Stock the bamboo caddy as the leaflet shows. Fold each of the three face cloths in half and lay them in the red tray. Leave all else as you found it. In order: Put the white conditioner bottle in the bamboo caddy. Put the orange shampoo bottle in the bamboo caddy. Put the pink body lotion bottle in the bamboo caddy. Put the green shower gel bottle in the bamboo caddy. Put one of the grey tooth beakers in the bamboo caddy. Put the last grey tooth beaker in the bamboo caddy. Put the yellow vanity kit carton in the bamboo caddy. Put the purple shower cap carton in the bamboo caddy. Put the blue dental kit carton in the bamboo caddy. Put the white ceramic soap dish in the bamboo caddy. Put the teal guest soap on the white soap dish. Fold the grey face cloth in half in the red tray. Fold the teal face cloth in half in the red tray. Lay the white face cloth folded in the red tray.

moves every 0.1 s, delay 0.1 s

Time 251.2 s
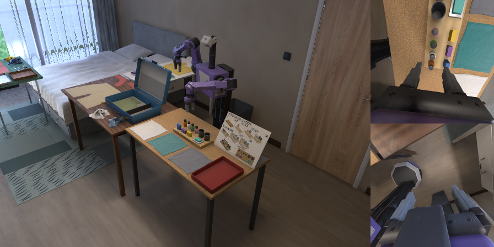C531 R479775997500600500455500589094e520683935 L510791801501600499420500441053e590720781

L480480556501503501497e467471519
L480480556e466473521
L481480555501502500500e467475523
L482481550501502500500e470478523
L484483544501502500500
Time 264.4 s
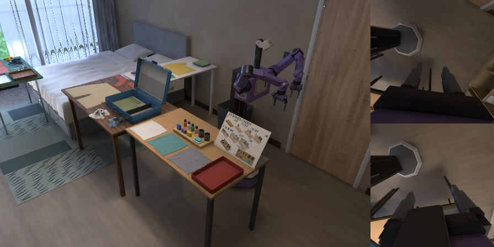C531 R702782794500600500560500420094e622698786 L746777835500600500576500436050e762701917

B573500500
B574500500
B575500500
R500500500 B576500500
B576500500
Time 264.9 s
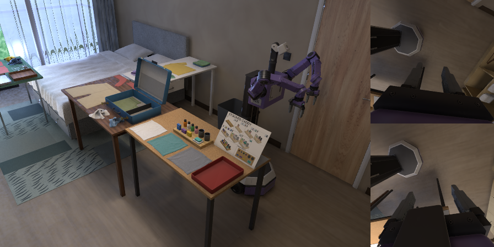C531 R729783765500600500560500420094e648698758 L773777806500600500576500436050e788701888

B576500500
B575500500
B574500499
B572500499
B571500500
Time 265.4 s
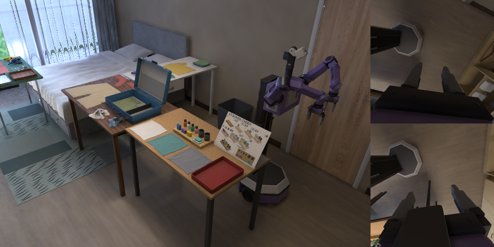C531 R756783736500600500559500420094e675698729 L800777777500600500576500435050e816701859

B568500500
B565500500
B561500500
B557500500
B553500500
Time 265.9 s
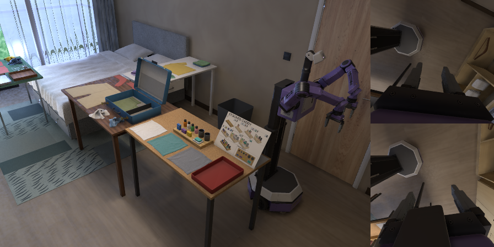C531 R780783711500600500559500420094e700698703 L824777752500600500576500435050e840701833

B549500500
B545500500
B540500500
B534500500
B528500500
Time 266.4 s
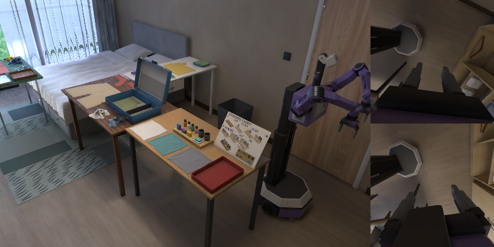C531 R796783693500600500559500420094e717698685 L840777734500600500576500435050e857701815

B523500500
B518500500
B512500500
hold
hold
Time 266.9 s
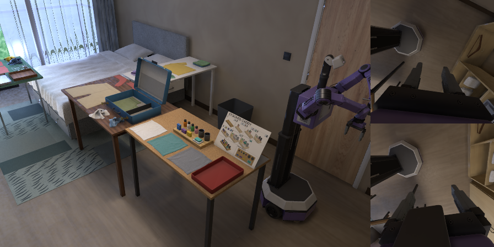C531 R803783686500600500559500420094e725698677 L847777727500600500576500435050e865701807

hold
hold
hold
hold
hold
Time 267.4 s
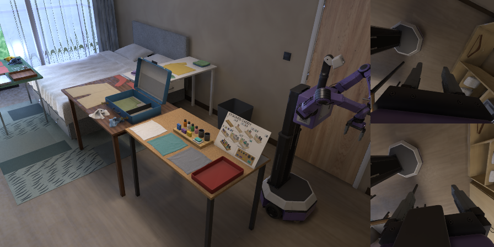C531 R802783686500600500559500420094e725698676 L846777727500600500576500435050e865701806

B503500496
B508500489
B513500481
B517500475
L501501497 B522499469
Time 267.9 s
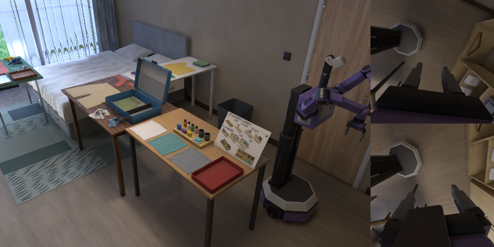C531 R801782683500600500556500417094e724698675 L847777722500600500574500433050e868701801

B527499462
R499500499 L499500499 B531499456
B535498451
B539498445
B543498441
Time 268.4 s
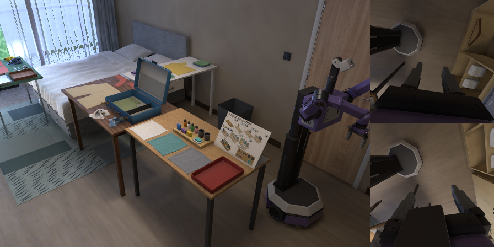C531 R795782664500600500543500410094e718698670 L847777696500600500562500422050e879701773

B546497436
B550497430
L499500499 B552496427
B555496425
B557496421
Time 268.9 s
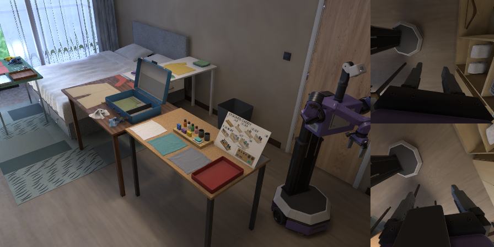C531 R781782637500600500519500402094e708698662 L838777655500600500541500409050e889701724

R498500500 B559496420
L499500499 B560495415
B561495414
B562495414
B562495415
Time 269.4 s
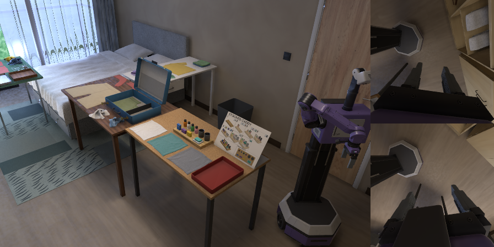C531 R754782610500600500488500401094e692698657 L814777610500600500511500401050e883701661

B562494414
B561494415
B560495417
B559495420
B558495420
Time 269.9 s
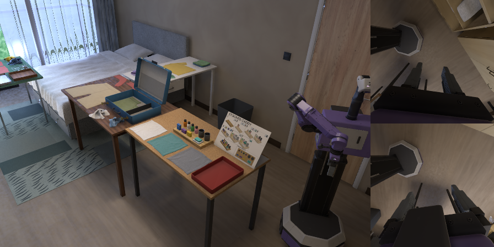C531 R719783593500600500458500409094e675698656 L776777573500600500480500402050e858701600

B556495423
B553495427
B550496431
B548496436
L501499502 B544497441
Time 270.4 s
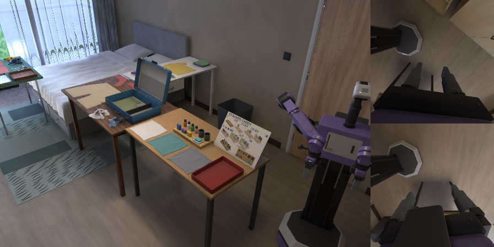C531 R685783587500600500434500425094e660698661 L734777552500600500453500412050e819701554

B541497445
R501500500 B537497451
B533498457
B528498465
B523498471
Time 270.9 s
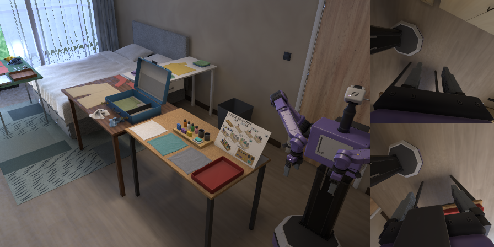C531 R660783589500600500420500439094e650698666 L702777545500600500437500423050e784701529

B519499478
L502499500 B514499484
R502499500 B510499489
B505499494
B503499498
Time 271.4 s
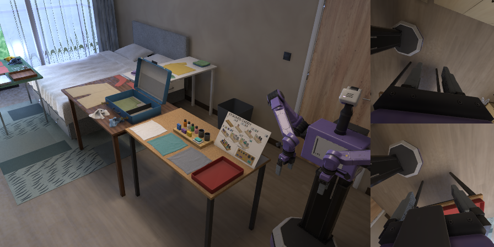C531 R651783590500600500416500445094e646698668 L689777544500600500431500428050e768701521

R501499500 L502500501 B507499499
B515499498
B523499501
B530499506
B537500510
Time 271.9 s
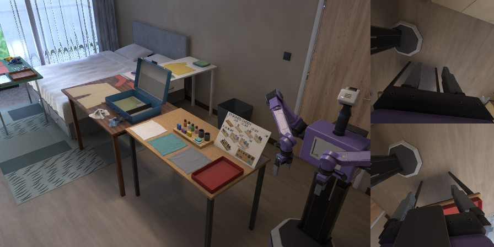C531 R646782588500600500415500447094e642698666 L683777541500600500430500429050e761701517

B544500511
B550501511
B555501511
B560501510
B565502508
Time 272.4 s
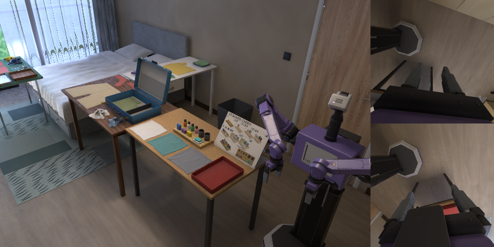C531 R626782571500600500416500446094e624698651 L664777524500600500430500428050e744701502

L499500499 B569502508
B571502506
B572502504
B573502503
B574502502
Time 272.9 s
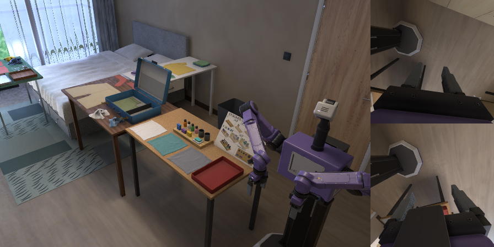C531 R598782545500600500417500445094e595698626 L637777499500600500432500427050e717701479

B574502500
B573502500
B570501498
B567501498
B563501498
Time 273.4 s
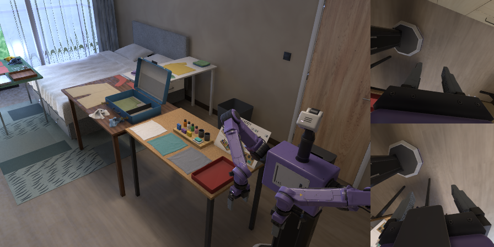C531 R569783520500600500417500444094e565698600 L608777474500600500432500427050e689701454

B559501499
B553501498
B548501499
B542501499
B535501498
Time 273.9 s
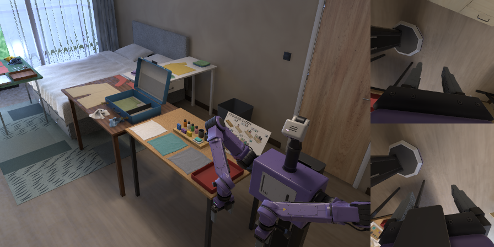C531 R547783500500600500417500444094e542698580 L586777455500600500432500426050e666701435

B527501498
B520501498
B513501498
hold
hold
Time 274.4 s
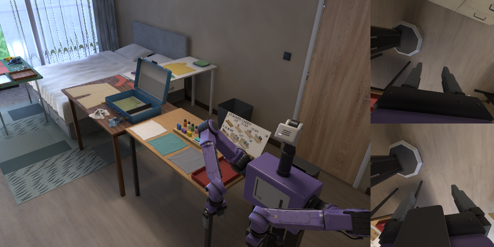C531 R538783493500600500417500444094e532698572 L577777447500600500432500427050e656701426

hold
hold
hold
hold
hold
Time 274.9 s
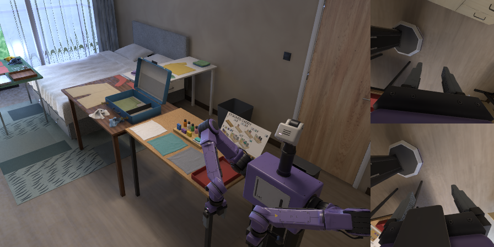C531 R539782494500600500417500444094e532698572 L578777448500600500432500427050e656701426

hold
hold
B504500500
B515500500
B526500498
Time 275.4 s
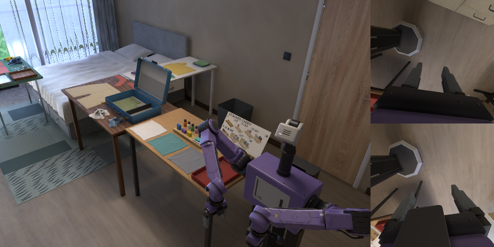C531 R538782493500600500417500444094e532698571 L578777447500600500432500426050e656701425

B528500494
B519500492
B508500491
B505499489
B509499486
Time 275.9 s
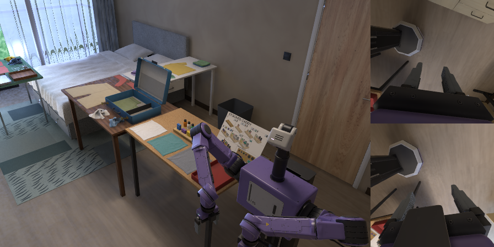C531 R529783486501600501417501445094e524698565 L568778440501600501432501427050e647701418

B516499480
L495503495 B522499472
B527499463
R497501500 B532498455
B536498448
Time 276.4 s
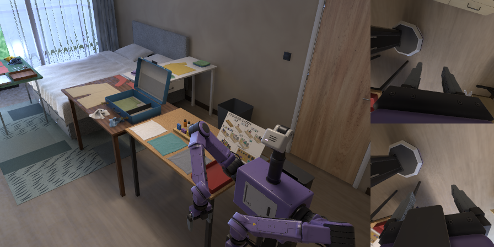C531 R518783488500600500412501452094e520698567 L553778439500600500425500433050e632701412

B541497443
L498500501 B545497438
R497501499 B549496434
B552496430
B556495427
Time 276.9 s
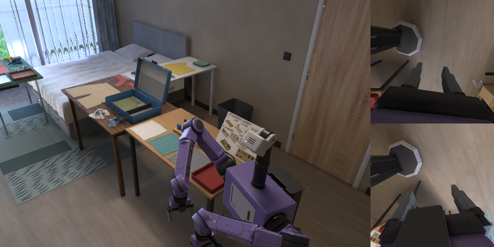C531 R494782500500600500404500473094e513698575 L516777444500600500413500451050e589701400

B558495424
R500500502 B561494421
B563494420
B564494419
B565494418
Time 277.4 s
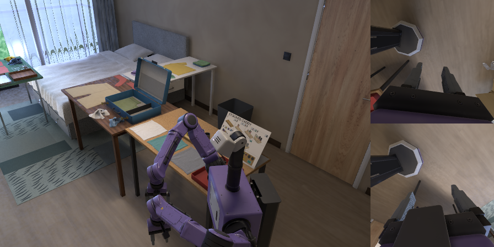C531 R464782523500600500400500502094e505698589 L470777463500600500402500479050e528701399

B566494416
B567494416
B566494416
B565494416
B564494417
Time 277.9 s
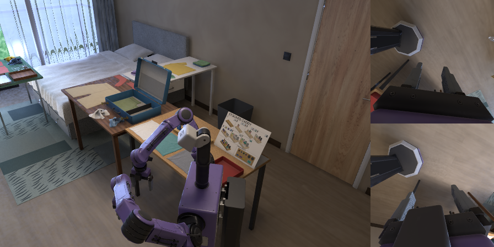C531 R441782556500600500406500533094e500698606 L427777497500600500401500510050e462701419

B563494419
B561494422
B559495426
B556495431
B553496434
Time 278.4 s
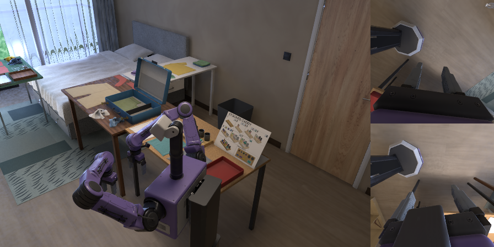C531 R429783592500600500420500560094e501698623 L399777540500600500408500539050e409701455

B550496438
B546496444
B542497450
R501500499 B537498458
L501499498 B533498464
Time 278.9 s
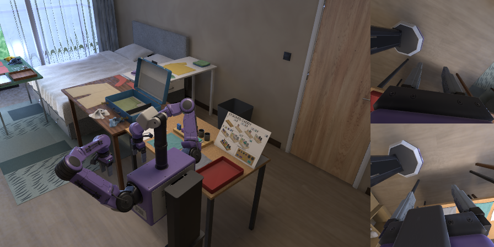C531 R429783622500600500436500577094e506698635 L387777578500600500420500560050e376701495

B528498468
B524499475
B518499483
R500499499 L500500498 B513499488
R499499498 B508499492
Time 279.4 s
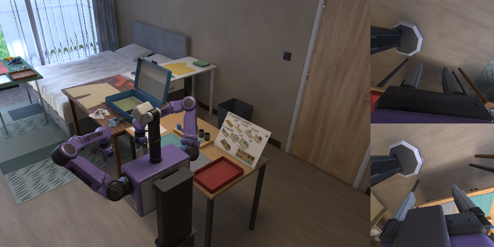C531 R430783637500600499445500583094e508698642 L384777598500600500427500568050e362701519

B504499497
B507499500
B516499499
B529499501
B541500507
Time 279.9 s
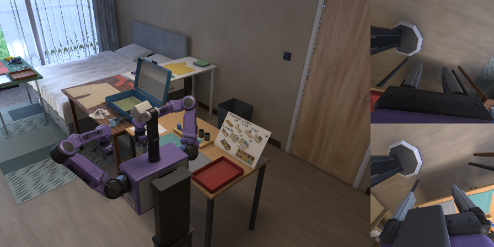C531 R429782640500600500447500585094e507697645 L382777603500600500429500570050e358701525

B551501510
B558501510
B563501509
B566502508
B567502507
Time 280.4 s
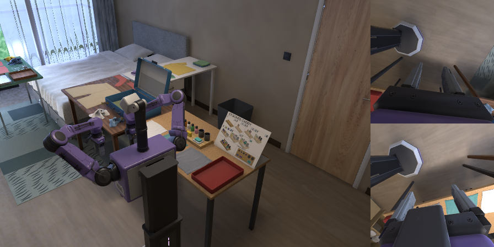C531 R410782664500600500446500584094e490698666 L363777626500600500428500570050e341701546

B566502505
B563502503
B558502502
B551502501
B541502500
